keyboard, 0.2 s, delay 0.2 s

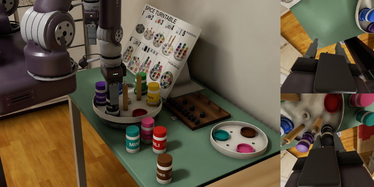R -91 591 1044, 0 100 0, 33 0 -94, 41. L -182 503 1368, 1 100 0, -8 0 -100, 60. Base. Camera 704, 0 48 88, 100 0 0

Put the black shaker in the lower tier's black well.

R> f1 x6
